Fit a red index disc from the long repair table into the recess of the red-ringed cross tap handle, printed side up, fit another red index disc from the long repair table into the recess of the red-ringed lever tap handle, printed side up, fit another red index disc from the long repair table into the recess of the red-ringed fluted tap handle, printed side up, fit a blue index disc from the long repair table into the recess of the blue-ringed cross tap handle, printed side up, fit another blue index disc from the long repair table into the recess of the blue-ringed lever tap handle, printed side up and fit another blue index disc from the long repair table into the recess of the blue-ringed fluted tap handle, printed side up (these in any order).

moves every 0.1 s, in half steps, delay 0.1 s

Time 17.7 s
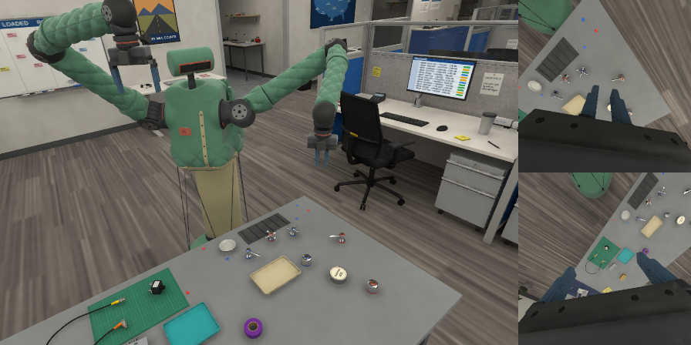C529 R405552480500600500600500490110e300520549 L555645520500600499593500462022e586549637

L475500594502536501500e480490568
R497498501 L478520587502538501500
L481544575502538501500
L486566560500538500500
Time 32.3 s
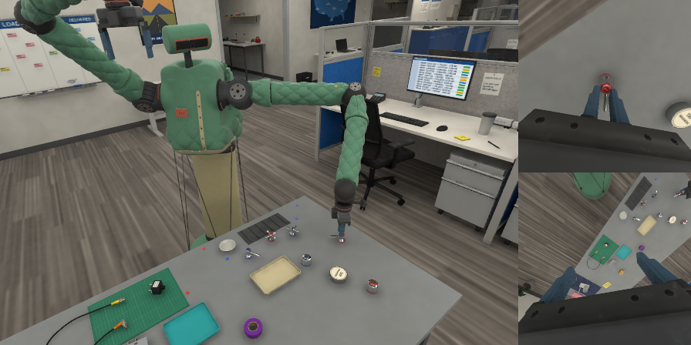C529 R405527480500600500600500490110e300495549 L576715493500600500490500400017e605594598

L497480501
L496470498
L492468499
L487474501
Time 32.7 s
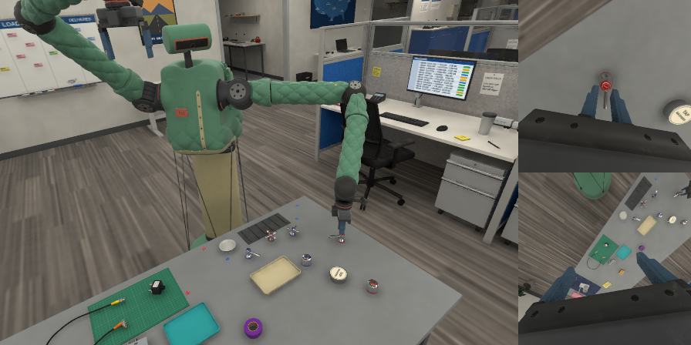C529 R405527480500600500600500490110e300495549 L576711492500600500490500400022e605592599

L490484502
hold
hold
hold
hold
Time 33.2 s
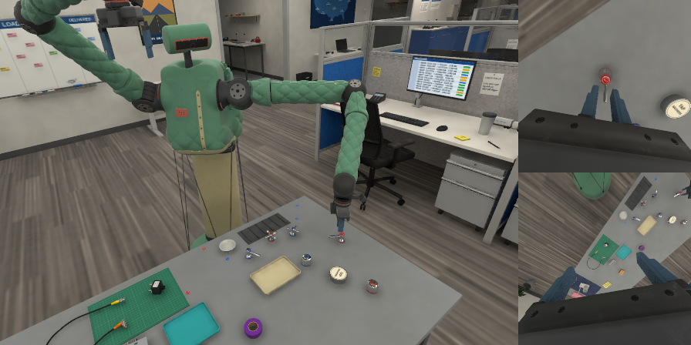C529 R405527480500600500600500490110e300495549 L575709492500600500490500400022e605592599

L487494518
L476494539
L462496564
L454496582
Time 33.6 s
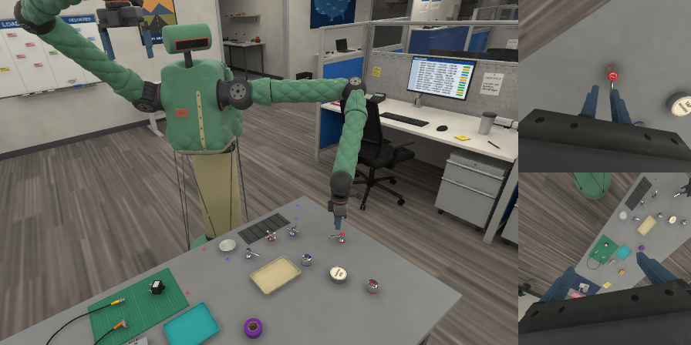C529 R406527480500600500600500490110e300495549 L570709499500600500490500400022e605587602

L448496591
L445496593e500466524
L443498597e498472523
L445498598
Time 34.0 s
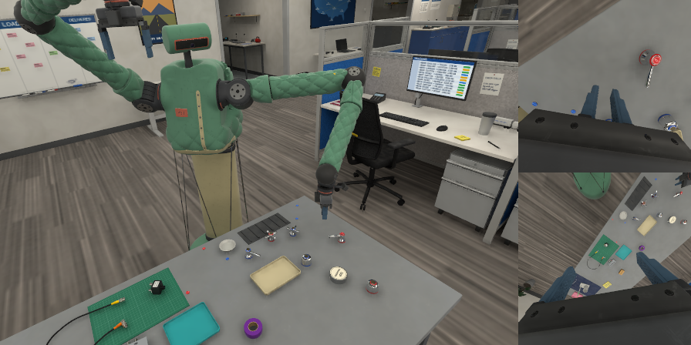C529 R405527480500600500600500490110e300495549 L559709519500600500490500400022e605577608

L444498600
L443496597500500500500
L442498599
L444500595
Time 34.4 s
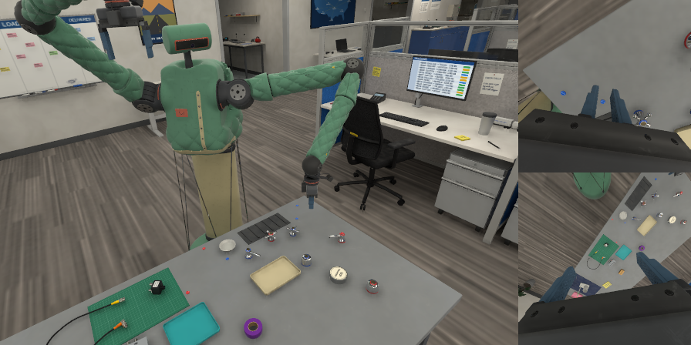C529 R405527480500600500600500490110e300495549 L548709539501600500490500400022e604568613

L444510595
L448522591
L461536568
L474544543
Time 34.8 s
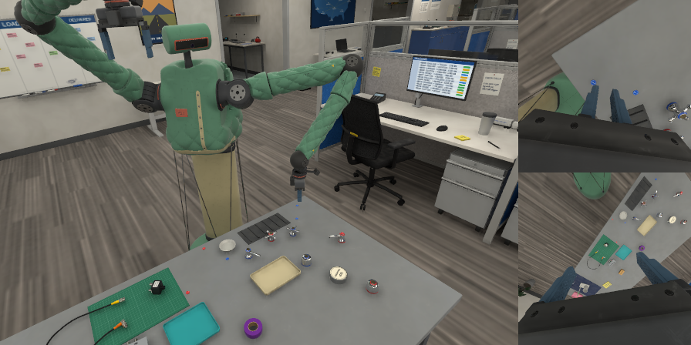C529 R405527480500600500600500490110e300495548 L537714557500600500491500400022e604567612

L488538521
L495526511
L498512505
L497504503
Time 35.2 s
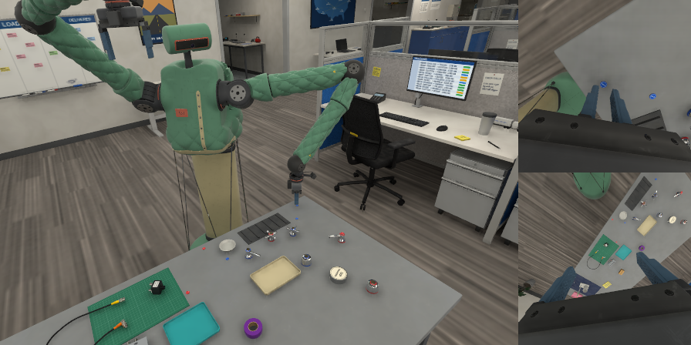C529 R406527480500600500600500490110e300495548 L536720559500600500491500400022e605573610

hold
hold
hold
hold
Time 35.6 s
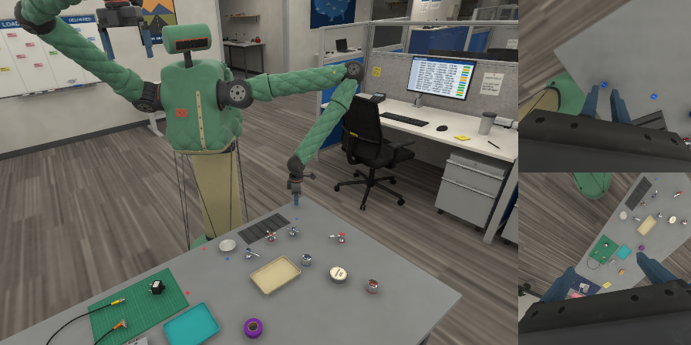C529 R405527480500600500600500490110e300495548 L536720559500600500490500400022e605573610

hold
hold
hold
L497498503
hold
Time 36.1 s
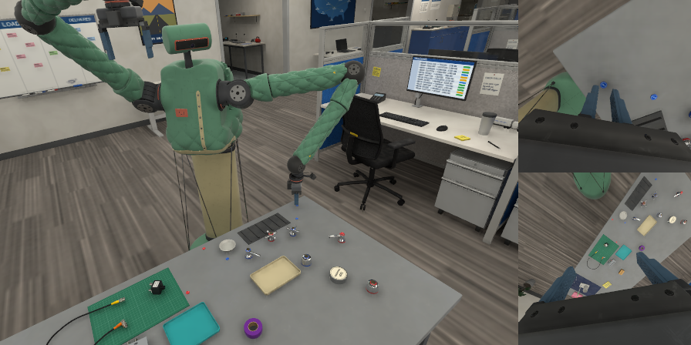C529 R405527480500600500600500490110e300495548 L536721559500600500490500400022e605573610

hold
hold
L499506502
L498516504
L498518505
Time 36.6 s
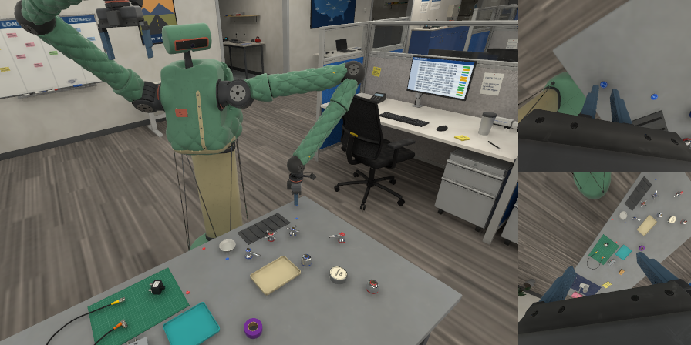C529 R405527480500600500600500490110e300495548 L536722559500600500490500400022e605575609

L498514505
L498510504
L499506502
L499502502
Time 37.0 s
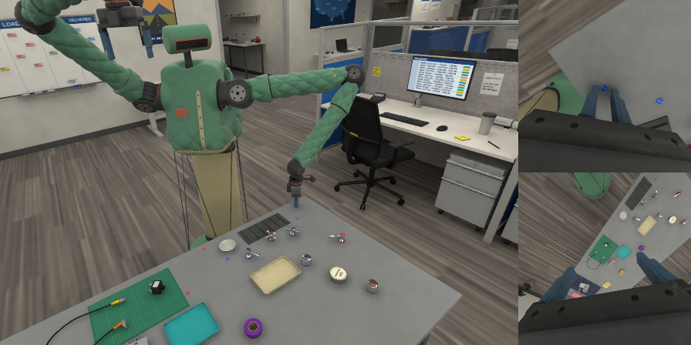C529 R406527480500600500600500490110e300495548 L536725560500600500491500400022e605577608

L498502504
hold
L498500504500500500497
hold
hold
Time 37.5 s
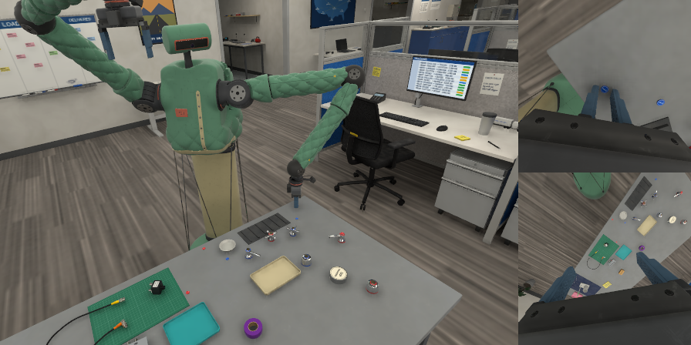C529 R405527480500600500600500490110e300495548 L536726560500600500490500400022e605577608

L499500502500500500497
hold
L499500502498500499497
hold
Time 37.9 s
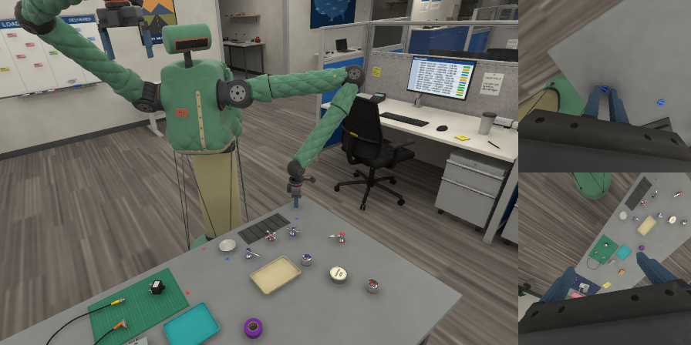C529 R405527480500600500600500490110e300495548 L536726560500600500490500400014e605577608

L499500502500500500497
hold
hold
L497500501498500499496
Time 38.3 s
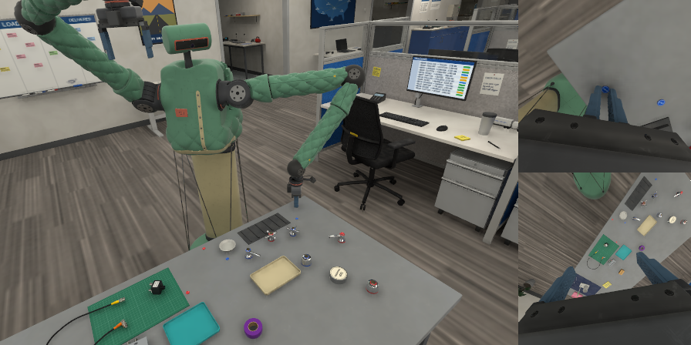C529 R405527480500600500600500490110e300495548 L536726560500600500490500400013e605577608

L497500501498500499508
hold
L497500501500500500500
hold
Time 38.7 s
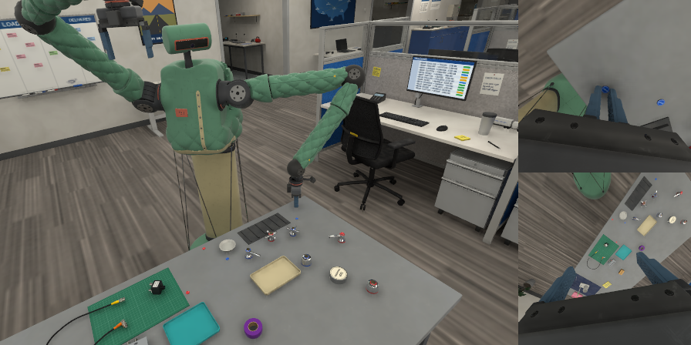C529 R406527480500600500600500490110e300495548 L536726560500600500490500400013e605577608

hold
hold
L497480501
L497460497e500480515
L495438482
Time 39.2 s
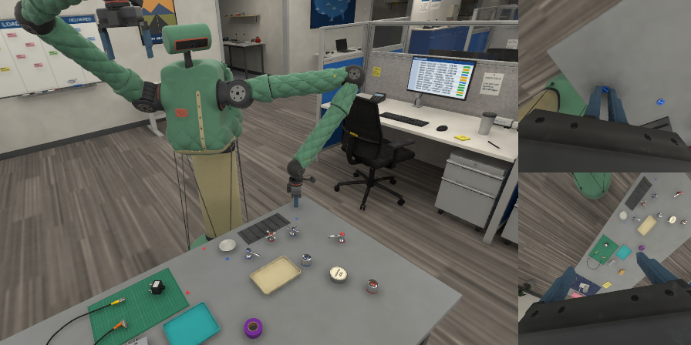C529 R406527480500600500600500490110e300495548 L536723559500600500490500400013e605575610

L488428464
L482438442
L478456418
L475476405
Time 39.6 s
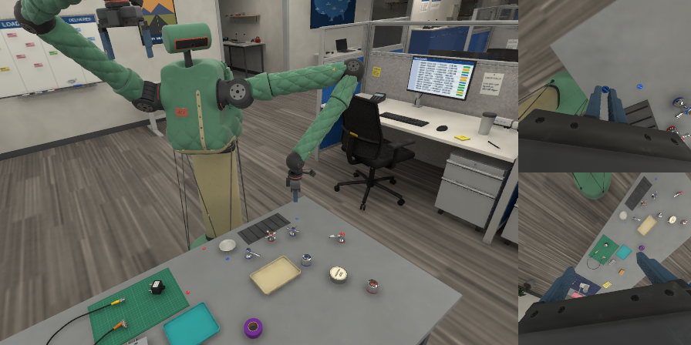C529 R405527480500600500600500490110e300495548 L533711550500600500490500400013e605573610

L476490403
L476496403
L473498400
L472498402
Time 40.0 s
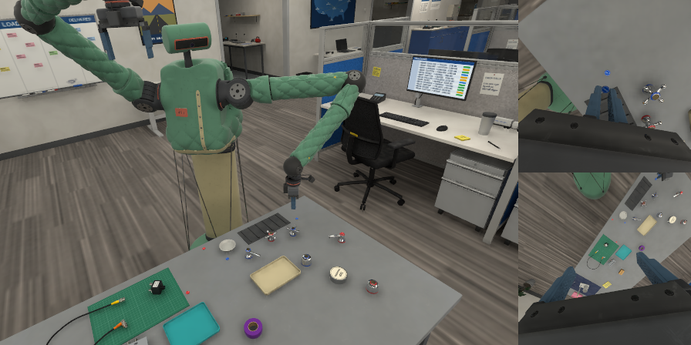C529 R406528480500600500600500490110e300495548 L529709529500600501490501400013e605589601

L473498404
L479502420
L482506437
L488508459
